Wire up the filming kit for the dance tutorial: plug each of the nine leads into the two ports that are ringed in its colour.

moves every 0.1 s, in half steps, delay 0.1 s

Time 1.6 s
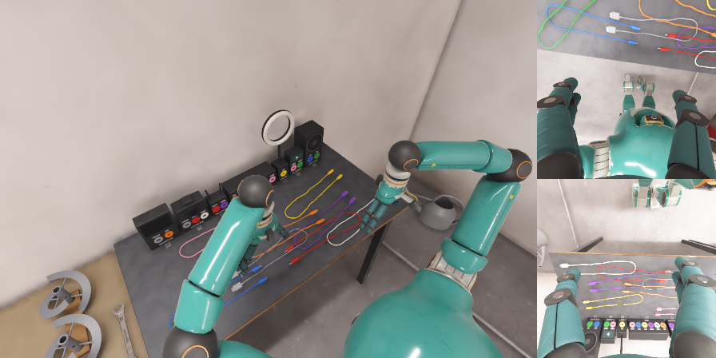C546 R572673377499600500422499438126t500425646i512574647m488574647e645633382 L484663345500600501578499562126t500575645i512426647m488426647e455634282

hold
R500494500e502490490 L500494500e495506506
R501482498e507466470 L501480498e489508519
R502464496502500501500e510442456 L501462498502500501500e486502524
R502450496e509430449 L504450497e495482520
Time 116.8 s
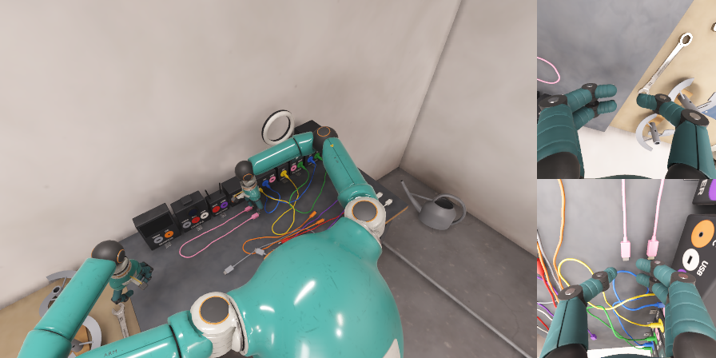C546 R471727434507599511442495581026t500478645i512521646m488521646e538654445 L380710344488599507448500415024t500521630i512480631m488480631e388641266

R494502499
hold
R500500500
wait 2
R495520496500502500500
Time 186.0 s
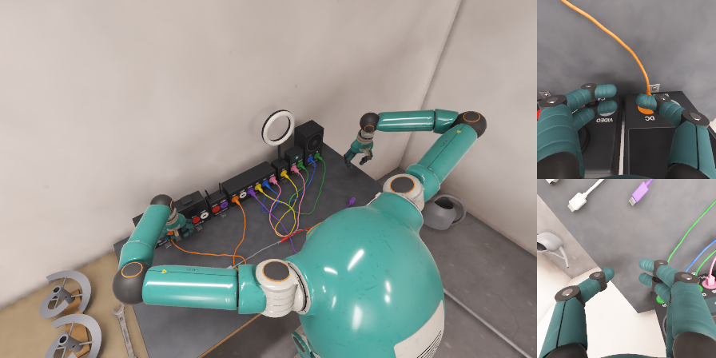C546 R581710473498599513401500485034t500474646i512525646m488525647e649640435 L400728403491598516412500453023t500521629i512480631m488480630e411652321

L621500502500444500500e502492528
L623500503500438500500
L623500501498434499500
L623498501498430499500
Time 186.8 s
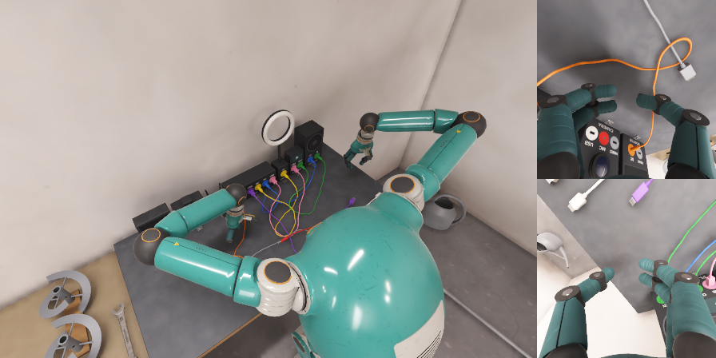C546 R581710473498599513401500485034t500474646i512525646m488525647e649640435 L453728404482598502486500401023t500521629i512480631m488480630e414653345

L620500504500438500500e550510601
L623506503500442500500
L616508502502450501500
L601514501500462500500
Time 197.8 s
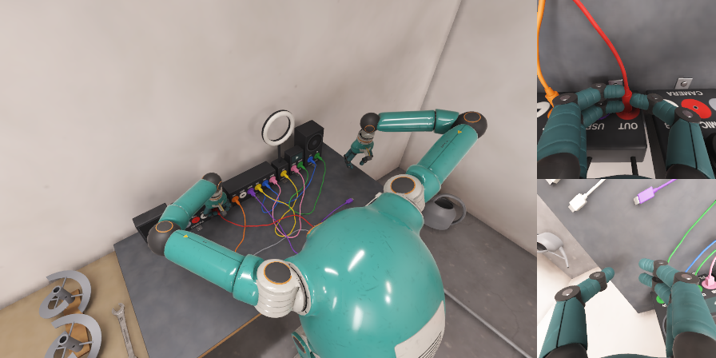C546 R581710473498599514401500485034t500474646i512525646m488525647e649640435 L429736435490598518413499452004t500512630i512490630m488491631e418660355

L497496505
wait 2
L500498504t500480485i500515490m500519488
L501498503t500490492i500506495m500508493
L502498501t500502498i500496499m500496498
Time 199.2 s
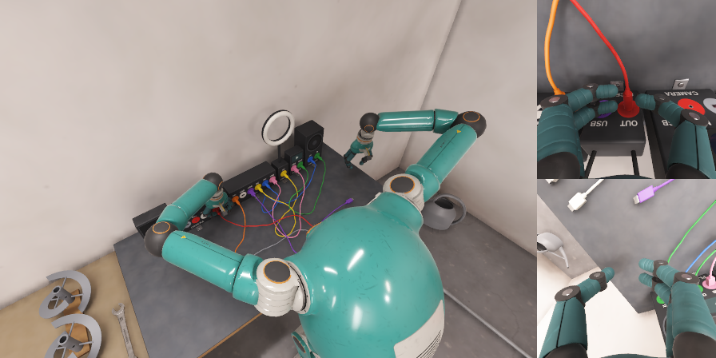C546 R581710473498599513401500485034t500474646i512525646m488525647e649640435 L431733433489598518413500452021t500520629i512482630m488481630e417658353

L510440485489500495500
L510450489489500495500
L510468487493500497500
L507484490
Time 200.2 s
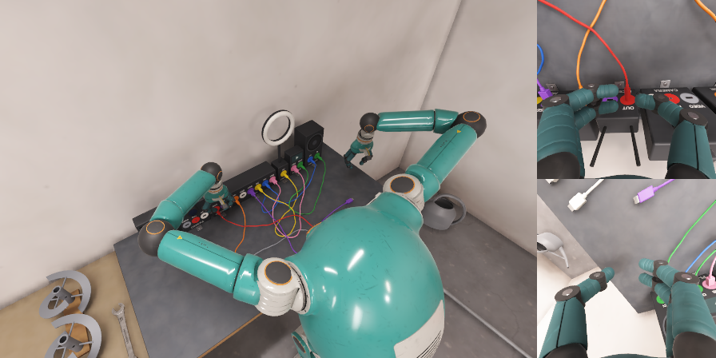C546 R581710473498599513401500485034t500474646i512525646m488525647e649640435 L435720428493599512413499451020t500519630i512482631m488482631e417652350

Lt500546515i500456515m500456515
Lt500539506i500461506m500461506
Lt500527499
Lt500513497i500486497m500486497
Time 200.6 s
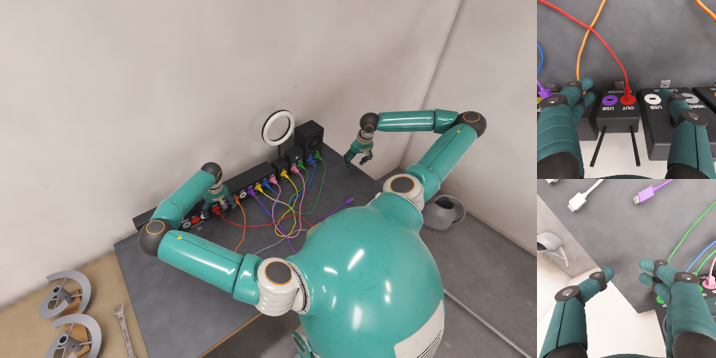C546 R581710473498599513401500485034t500474646i512525646m488525647e649640435 L435720428493599512413499451104t500562648i512440649m488440649e417652350

Lt500507498
Lm500495499
L501500494501498498500t500490500i500508500m500509500
L503502484501492498500t500487500i500512500m500513500
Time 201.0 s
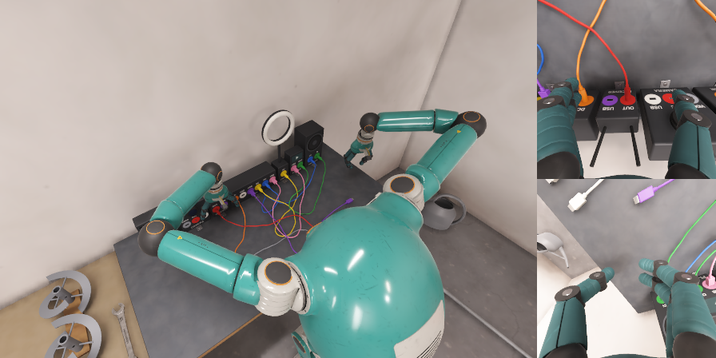C546 R581710473498599513401500485034t500474646i512525646m488525647e649640435 L435720428493599512413499451126t500575645i512427646m488427646e417652350

L505502476500486500500t500488500i500512500e495488482
L505502471500482500500t500492499i500511499m500511499
L506500469500478500500t500494500i500511500m500512500
L506502463500470500500t500494500i500512500m500512500
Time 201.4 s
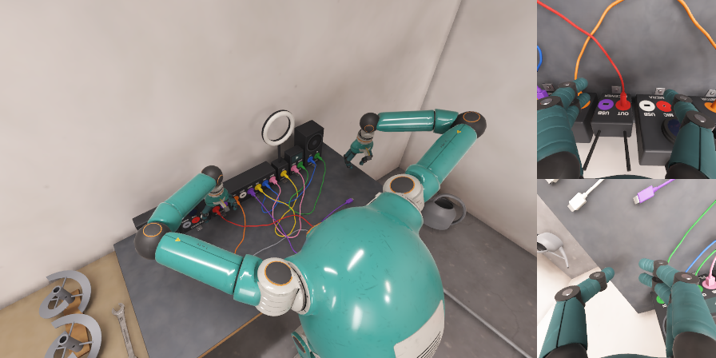C546 R581710473498599513401500485034t500474646i512525646m488525647e649640435 L436721423492599512417500444103t500561646i512441647m488441647e416650347

L506504459498466499500t500494500i500512500m500513500
L509504458499464497500t500493500i500512500m500512500
L508502460501462498500t500492500i500512500m500512500
L507502461500462500500t500492500i500512500m500512500
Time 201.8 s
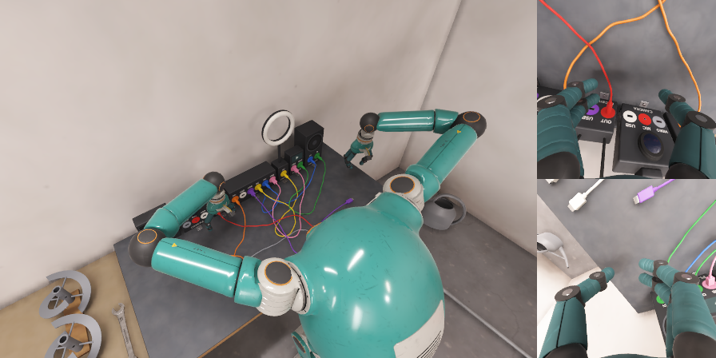C546 R581710473498599513401500485034t500474646i512525646m488525647e649640435 L437721415491599510434501425081t500554646i512455647m488456646e414649341

L506502463500460500500t500491500i500512500m500512500
L506502463500460500500t500491500i500512500m500512500
L505502465501462498500t500491500i500512500m500511500
L507504466501462498500t500489500i500505500m500505500
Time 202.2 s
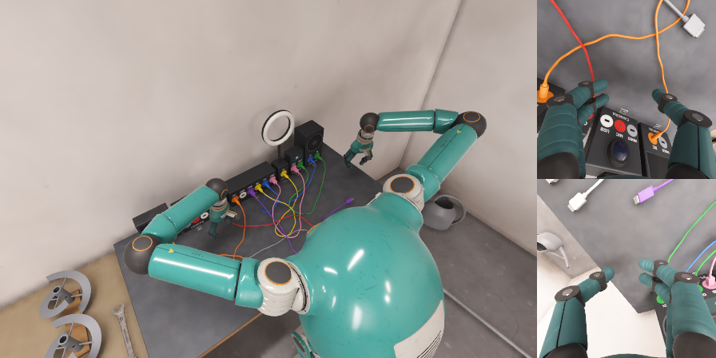C546 R581710473498599513401500485034t500474646i512525646m488525647e649640435 L439722406488599507458502409058t500544646i512468647m488469647e413649336

L507504466500460500500t500488500i500505500m500505500e499492484
L507502466500460500500t500488500e499492484
L507502466500462500500t500496499i500504499m500504499e498494481
L505504465500462500500t500485495i500513496m500513496
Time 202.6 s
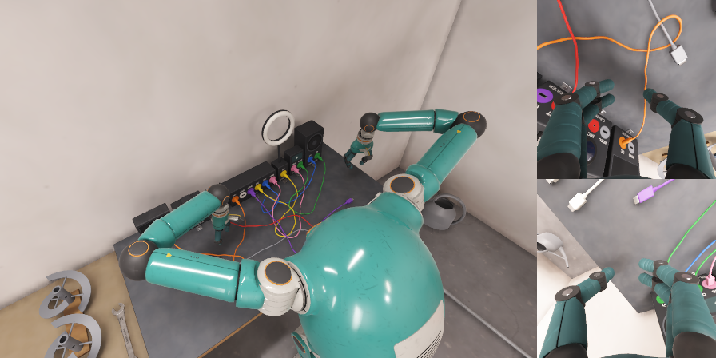C546 R581710473498599513401500485034t500474646i512525646m488525647e649640435 L440722399487599505487503401037t500531646i512476647m488476647e413647332

L505502465500462500500t500497499i500502500m500502500
L506506463500462500500t500486496i500509498m500508498
L508508464502462501500t500502502i500494502m500493502
L506508463502462501500
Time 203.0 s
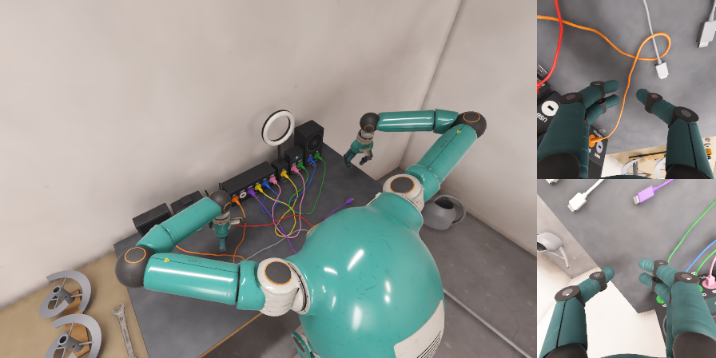C546 R581710473498599513401500485034t500474646i512525646m488525647e649640435 L442723391487599502515504401022t500522643i512482645m488483645e412647328

L506508463500466500500
L508508464500468500500m500497501
L507510466500472500500
L507510466500474500500
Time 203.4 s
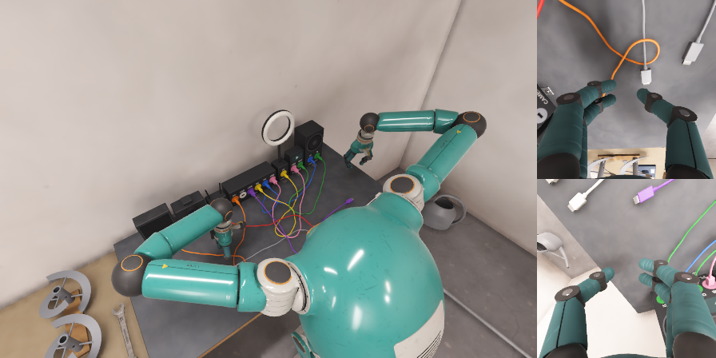C546 R581710473498599513401500485034t500474646i512525646m488525647e649640435 L443725383487599499541505409028t500523645i512478646m488477646e412648323

L506510469500480500500
L504508478500488500500
L503506484500494500500
L504506486500496500500
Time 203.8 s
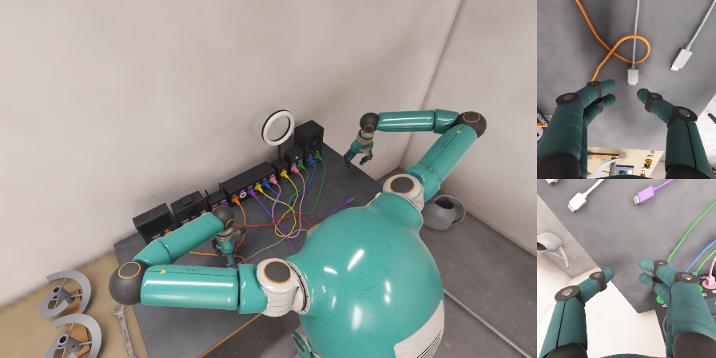C546 R581710473498599513401500485034t500474646i512525646m488525647e649640435 L444727377487599498554505416029t500524645i512477646m488477647e412648319

L502504490
L501502494
hold
hold
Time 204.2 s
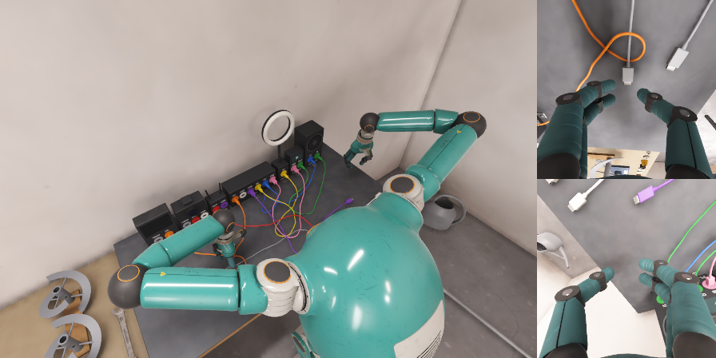C546 R581710473498599513401500485034t500474646i512525646m488525647e649640435 L445728374487599497556505417029t500524645i512477646m488477647e412648317

hold
hold
L503518504500498500500
L506538505501496498500e499514522
L506546505
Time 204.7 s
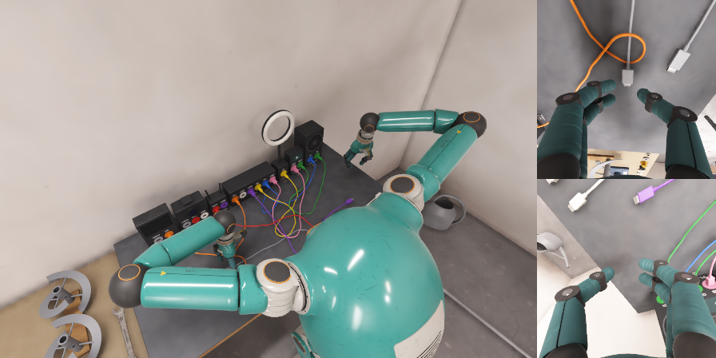C546 R581710473498599513401500485034t500474646i512525646m488525647e649640435 L445731375487599497556505418029t500524645i512477646m488477647e411649318

L503542504502498501500
L502536501
L502528501t500497500i500504500m500505500
L502520501t500496500i500505500
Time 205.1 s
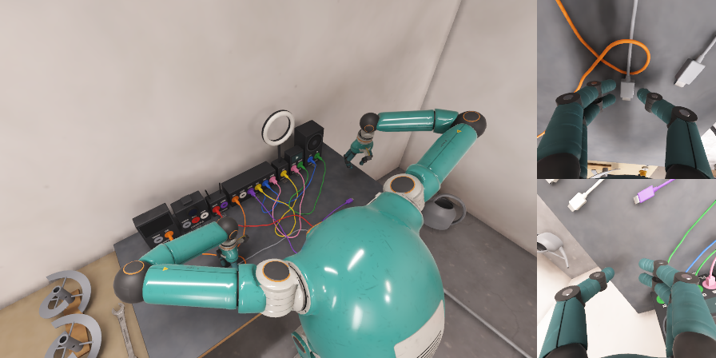C546 R581710473498599513401500485034t500474646i512525646m488525647e649640435 L446740375487599498557505418029t500523645i512477646m488477647e411653322

L500516500t500496500m500505500
Lt500496500i500505500m500505500
L500504500t500496500i500505500m500505500
Lt500496500i500505500m500506500
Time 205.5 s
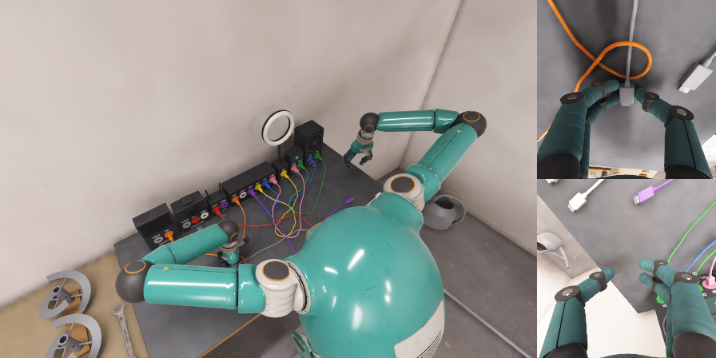C546 R581710473498599513401500485034t500474646i512525646m488525647e649639435 L446742376487599498557506418019t500519645i512483647m488483647e411655323

Lt500499500i500501500m500501500
Lt500488495i500509496m500510496
Lt500476488i500518492m500519491
Lt500468482i500525488m500526487
hold
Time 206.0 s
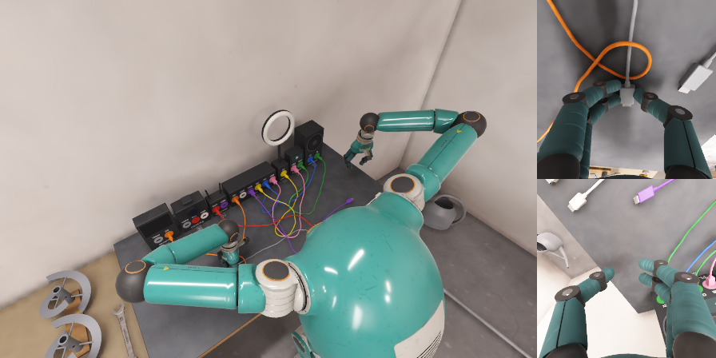C546 R581710473498599513401500485034t500474646i512525646m488525647e649640435 L446743376487599498557506418015t500517644i512485646m488485646e411655323

Lt500473486i500522491m500522490
Lt500471484i500524489m500525488
L498498499
L498482499
L493462501500502500500t500475487i500520491m500521490
